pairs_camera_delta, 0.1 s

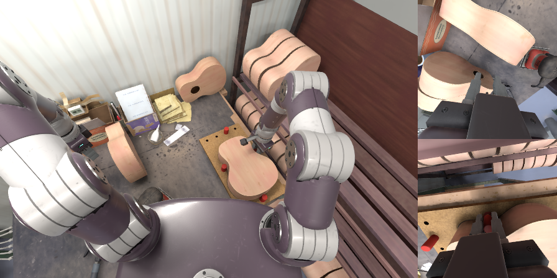R 221 55 905, 0 51 86, 50 75 -44, 20. L -419 50 689, 0 52 85, 78 54 -33, 29. Base. Camera 1657, 0 -52 -86

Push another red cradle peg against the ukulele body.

R: position x=+0 y=+7 z=+10 rotation rx=-0.1 ry=-0.1 rz=+0.0 grip=-20 | L: position x=+0 y=-1 z=+1 rotation rx=-0.1 ry=+0.0 rz=+0.0 | base forward=+0 left=+0 turn_left=+0.0
